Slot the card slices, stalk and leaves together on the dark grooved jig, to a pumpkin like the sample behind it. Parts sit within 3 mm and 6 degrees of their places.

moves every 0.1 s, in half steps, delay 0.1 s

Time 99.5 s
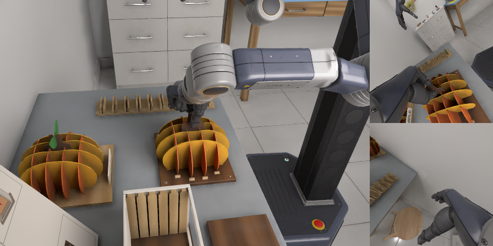C537 R485573510500600500400500491096t515488623i521606624m504606625r487607622l472604602e561575498 L506608398498600509528510405000t515460624i517447626m506455564r490458557l478459552e586568378

L502506501
hold
L501500503
hold
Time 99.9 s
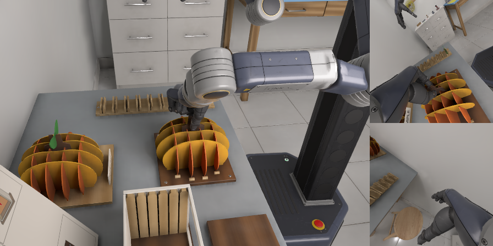C537 R485573510500600500400500491096t515488623i521606624m504606625r487607622l472604602e561575498 L506610398498600509528510405000t515460624i517447626m506455564r490458557l478459552e586569379

hold
Lt502494498i501505498
Lt500498499i500502499
Lt500501500i500499500
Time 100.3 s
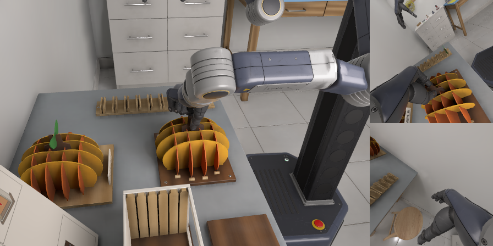C537 R485573510500600500400500491096t515488623i521606624m504606625r487607622l472604602e561575498 L506610398498600509528510405000t515460624i517447626m506455564r490458557l478459552e586569379

Lt500502500i500498500
Lt500503500i500497500
Lt500504500i499496500
hold
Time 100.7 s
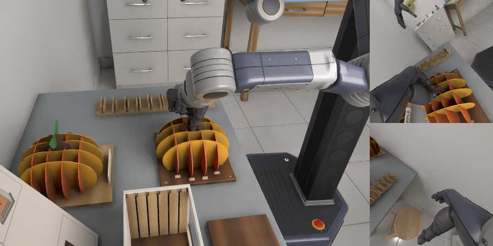C537 R485573510500600500400500491096t515488623i521606624m504606625r487607622l472604602e561575498 L506610398498600509528509405000t514462624i517446625m506455564r490458557l478459552e586569379

hold
L502496501i499497501
L502480501i500496501
L502460504t501503501
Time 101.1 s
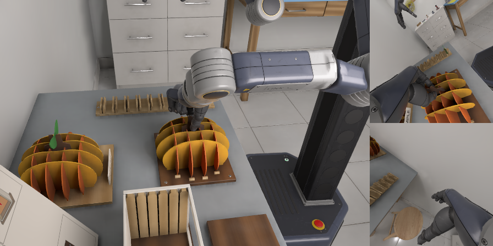C537 R485573510500600500400500491096t515488623i521606624m504606625r487607622l472604602e561575498 L506610398498600509528510405000t514463624i516444625m506455564r490458557l478459552e586569379

L504438508499494502500t501501500i500498500m500501503r500500502l500501502e505484486
L507428519499486502500m500501505l500500503
L513458545498466499500m500500504r500501506l500500503
L519500568499446497500m500499504l500500503
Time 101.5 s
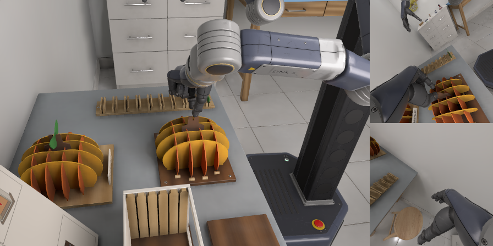C537 R484573510500600500400500491096t515488623i521606624m504606625r487607622l472604602e562575498 L507598399497600509533509406002t515466624i516441626m506456567r490458559l478459554e587566377

L521522579501438498500m500499503r500501505l501502504
L520526581500436500500m500500502
L520526578500440500500m500500502l501501503e554564609
L519524573500444500500m500500502r500500501e547556628
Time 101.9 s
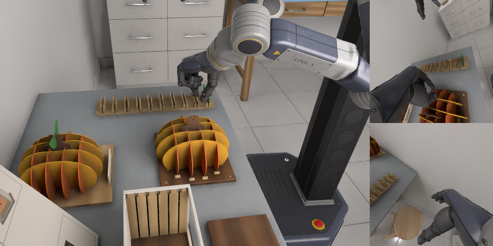C537 R485573510500600500400500491096t515488623i521606624m504606625r487607622l472604602e562575498 L511601415495600506571508430002t515465624i516441626m506455571r490460565l478461558e601580393

L515518561500452500500e537536609
L508510546497462501500e537494503
L510512538498468499500m500501501e535470430
L515516539501470498500e523472441
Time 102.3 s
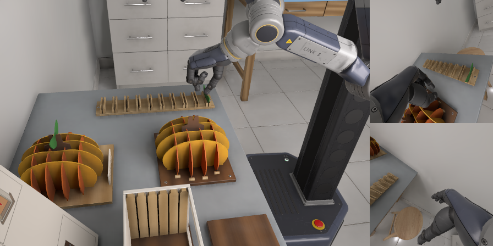C537 R485573510500600500400500491096t515488623i521606624m504606625r487607622l472604602e561575498 L513605428492600504591509460002t515465624i516441626m506455573r490460566l479461560e610587409

L515520549500462500500m500501501e509486472
L519526566498448499500e493500496
L520530578500440500500e471512512
L518532580500438500500e452520528
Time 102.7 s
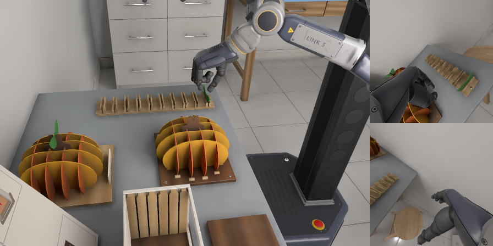C537 R485573510500600500400500491096t515488623i521606624m504606625r487607622l472604602e561575498 L516610439493600501599507490002t515465624i516441626m506457574r490460566l479461560e613583401

L515540563500448500500e449518529
L508554539499468502500e461508508
L505558518499484502500e472498488
L503544502500494500500e478492478
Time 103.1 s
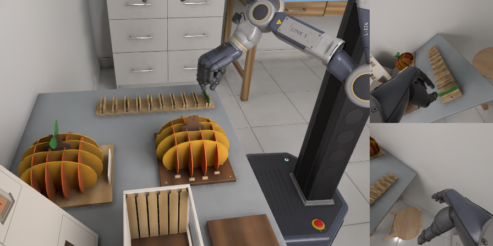C537 R484573510500600500400500491096t515488623i521606624m504606625r487607622l472604602e562575498 L519619453492600498596508526002t515465624i516441626m506457574r490460566l479461560e603586405

L501526498e486494481
hold
hold
L502498501
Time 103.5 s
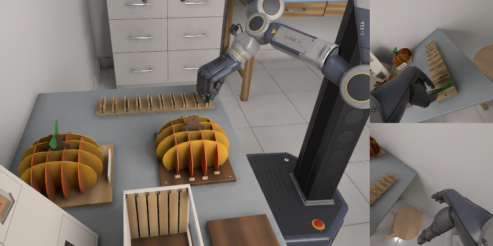C537 R485573510500600500400500491096t515488623i521606624m504606625r487607622l472604602e562575498 L519626453492600498596508528002t515465624i516441626m506457574r490460566l479461560e600585402

hold
Lt500496501i501506500
Le494498494
L503500502t500496500i501507499
Lt500494499i500505499
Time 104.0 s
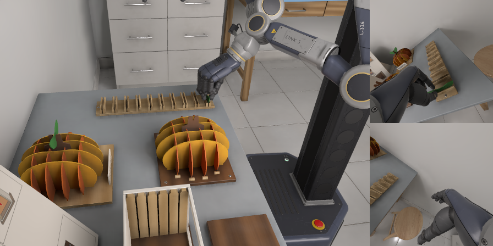C537 R485573510500600500400500491096t515488623i521606624m504606625r487607622l472604602e561575498 L519626453492600498596508528000t515463625i517444626m506457574r490460566l479461560e599585401

Li500504499
L502498501t501492497i501507497m500500497r500500497l500500497
Li502508497l501500497
Lt501492497i502508497m500500497r500500497
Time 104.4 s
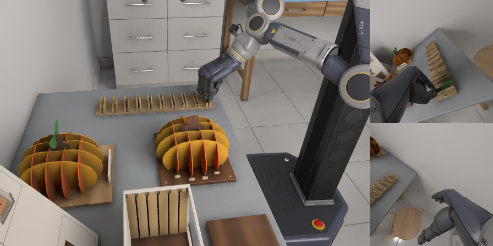C537 R485573510500600500400500491096t515488623i521606624m504606625r487607622l472604602e561575498 L519626453492600498596508528000t515460625i516447626m506457574r490460565l479461559e599585401

L502492501i501508498m500500497r500500497l501499498e493498496
L502478501t500493498m500500497l500500498e489498495
L503458499m500500497r500500497l500500498
L503438499m500500497r500500497l500500498
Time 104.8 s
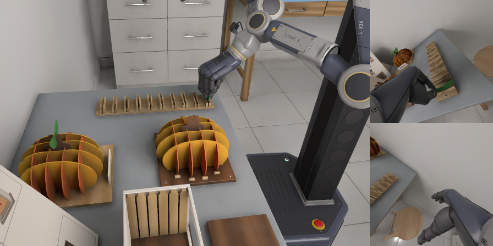C537 R485573510500600500400500491096t515488623i521606624m504606625r487607622l472604602e562575498 L519624453492600498596508528000t515460624i517448626m506456569r490460561l479460556e598585400

L502422501
L500408500t501491497m500500497r500499498l500499498
L498410482e509520559
L494422455e514514548
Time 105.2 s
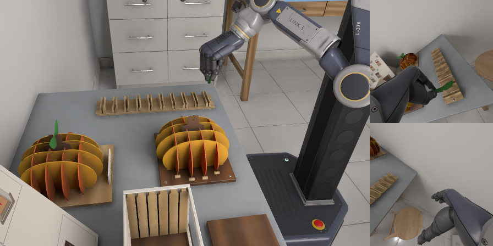C537 R485573510500600500400500491096t515488623i521606624m504606625r487607622l472604602e562575498 L519607453492600498596508528000t515461624i517448626m506456566r490460559l478460553e597587407

L489444430t501492498m500499499r500499499l500499499e512506518
L486468413e514496483
L483484404
L482488401
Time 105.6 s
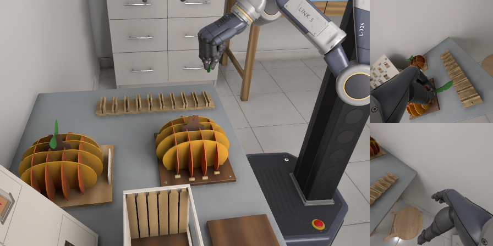C537 R485573510500600500400500491096t515488623i521606624m504606625r487607622l472604602e561575498 L517595439493600498596508528000t515461625i517448626m506456564r490458558l478459552e600589410

L483488404
L483488404e510490478
L483490404e505492482
L483490404
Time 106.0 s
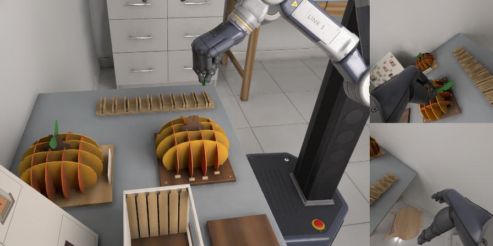C537 R485573510500600500400500491096t515488623i521606624m504606625r487607622l472604602e561575498 L512592417493600498596507528000t515461625i517448626m506456564r490458557l478459552e603586403

L485494408
L487500416
L490512440
L496522471
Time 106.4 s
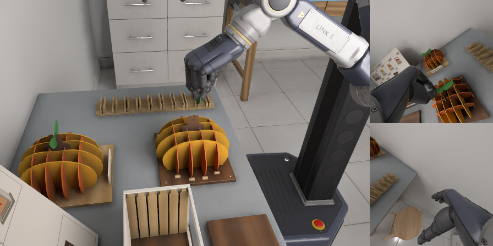C537 R485573510500600500400500491096t515488623i521606624m504606625r487607622l472604602e561575498 L509591396493600498596507528000t515461625i517448626m506455564r490458557l478459552e604582396

L499520490
hold
hold
hold
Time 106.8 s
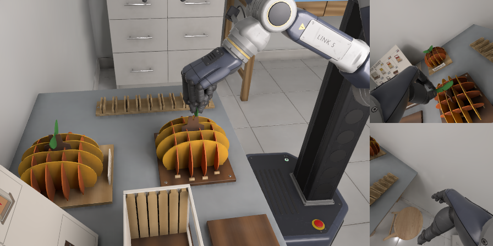C537 R485573510500600500400500491096t515488623i521606624m504606625r487607622l472604602e561575498 L508595392493600498596508528000t515461625i517448626m506455564r490458557l478459552e606583397

L503500502501498503500
L503502502
L503504502502500501500
L501508503
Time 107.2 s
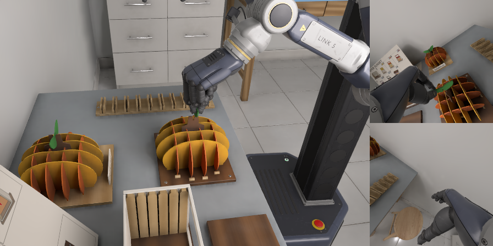C537 R485573510500600500400500491096t515488623i521606624m504606625r487607622l472604602e561575498 L508596392491600498595509529000t515461625i517448626m506455564r490458557l478459552e606583399

L501512503e503500502
L502514504
L503512502
L502510501
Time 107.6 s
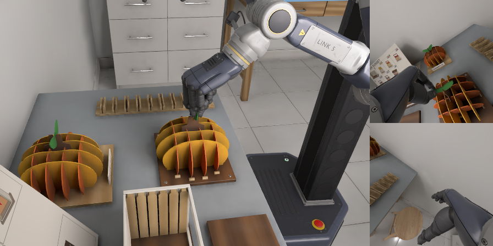C537 R484573510500600500400500491096t515488623i521606624m504606625r487607622l472604602e561575498 L508598392491600499595508529000t515461625i517448626m506455564r490458557l478459552e607584400

L502510501
L502510501
L503510499
L503508499
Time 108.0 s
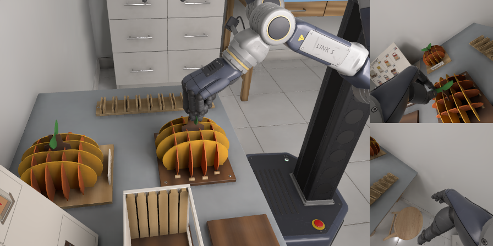C537 R485573510500600500400500491096t515488623i521606624m504606625r487607622l472604602e561575498 L508601392491600499595509529000t515461625i517448626m506455564r490458557l478459552e608585402

L502504501
hold
L502500501
hold
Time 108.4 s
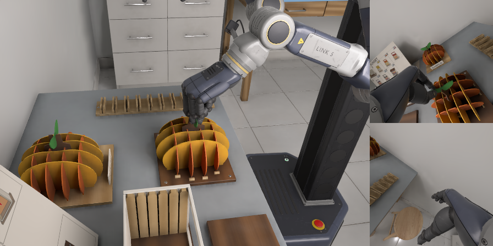C537 R485573510500600500400500491096t515488623i521606624m504606625r487607622l472604602e561575498 L508602392491600499595508529000t515461625i517448626m506455564r490458557l478459552e608585403

hold
hold
Lt501496499i501504499
Lt499500500i500501500
Lt500502500i500499500
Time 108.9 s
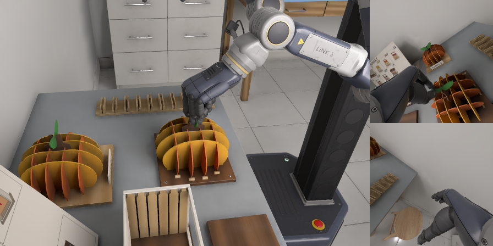C537 R485573510500600500400500491096t515488623i521606624m504606625r487607622l472604602e561575498 L508603392491600499595508529000t515461625i517448626m506455564r490458557l478459552e609585403

Lt500503500i499497500
Lt500503500i499495500
Lt500507500i498488500m500501502r500500502l500500501
Lt500515499i498480499m500501506r500502503l501502503
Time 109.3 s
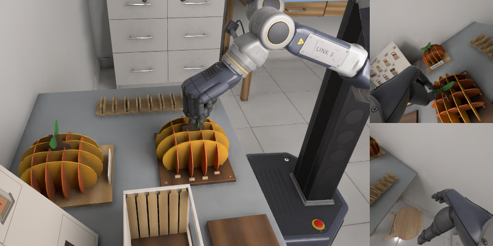C537 R485573510500600500400500491096t515488623i521606624m504606625r487607622l472604602e561575498 L508603392491600499595508529000t515465625i516448626m506456564r490458557l478459552e609585403

Lt501516499i499477499m500500506r500501506l500501503
Lt500511499i499486499m500500502l501502505
Li500494500m500500502r500500504
Lt500501500m500500504l501501504
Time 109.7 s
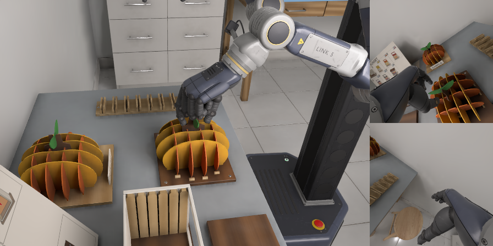C537 R485573510500600500400500491096t515488623i521606624m504606625r487607622l472604602e561575498 L508603392491600499595508529024t515480624i515425625m506456570r490459563l478461556e609585403

Lr500500502l500500502
L503488502
L503472502m500500501r500500501
L503450502
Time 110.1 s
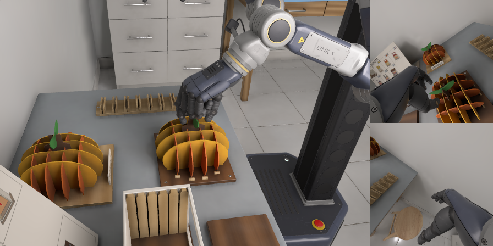C537 R485573510500600500400500491096t515488623i521606624m504606625r487607622l472604602e561575498 L508601391491600499595509529025t515481624i515425625m506456574r490460565l479461559e608585403

L508432503
L522426507e487476455
L544432510e503482471
L560444511e519494493
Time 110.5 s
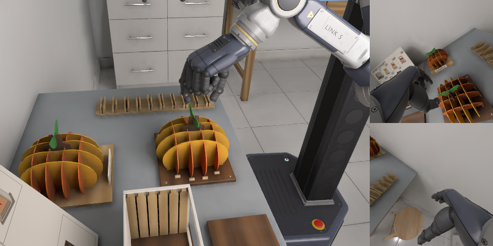C537 R484573510500600500400500491096t515488623i521606624m504606625r487607622l472604602e562575498 L511587392491600499595509529025t515481624i515425625m506456574r490460566l478461559e605581395

L572458512e528506519
L567472511e521518543
L551482510e505524549
L530490508e497516534
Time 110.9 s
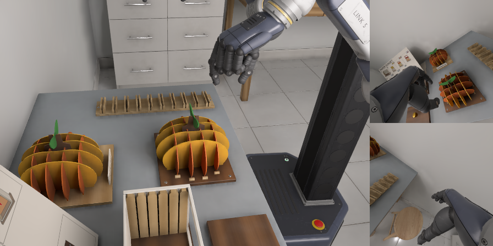C537 R485573510500600500400500491096t515488623i521606624m504606625r487607622l472604602e562575498 L525578394491600499595509529025t515481624i515425625m506456574r490460566l478461559e610583399

L514496505e497506512
hold
hold
hold
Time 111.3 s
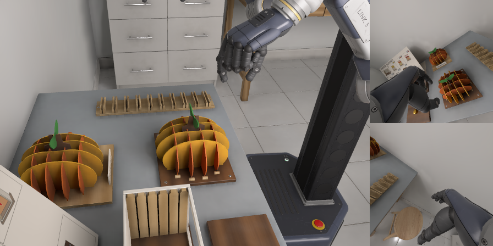C537 R484573510500600500400500491096t515488623i521606624m504606625r487607622l472604602e562575498 L528578395491600499595509529025t515481624i515425625m506456574r490460566l478461559e610585404

hold
hold
hold
hold
